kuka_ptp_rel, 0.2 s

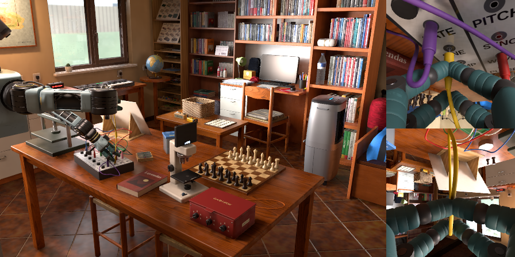R joints 89 57 -96 119 55 -29 -54, 545 -59 1118, 61 62 -50, -71 70 0, 0, tips 19 -4 109, 19 7 109, -19 7 129, -19 -7 129. L joints 66 14 -103 79 -148 40 152, 545 -58 854, 53 -36 -77, 55 84 -2, 0, tips 18 3 128, 19 -7 129, -19 -5 130, -19 5 130. Torso joints 777. Base. Camera -435 -1494 1538, 70 64 -30, 67 -74 0

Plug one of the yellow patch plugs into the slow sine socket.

R: PTP_REL {A1 -0.05, A2 -0.07, A3 -0.13, A4 -0.32, A5 0.20, A6 0.24, A7 -0.28}
R: GRIP(0.6)
L: PTP_REL {A1 -0.65, A2 -0.53, A3 -0.05, A4 -1.33, A5 -0.24, A6 -0.72, A7 -0.19}
L: SET_ring({ring_x 0.0, ring_y -0.5, ring_z -1.2})
